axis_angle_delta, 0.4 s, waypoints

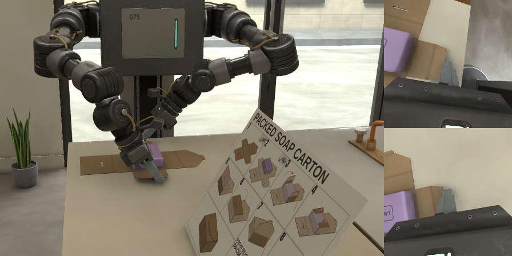R 652 -46 17, -2 54 -84, 100 4 0, 0. L 349 -59 17, 2 -67 -74, -100 -4 1, 0. Base. Camera 1811 -188 550, -93 18 -32, 19 98 2

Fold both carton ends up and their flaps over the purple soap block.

right position: -1.4 -0.1 2.6
left position: 1.6 0.2 2.5; gripper: 0.0
base: -0.1 0.0 0.0
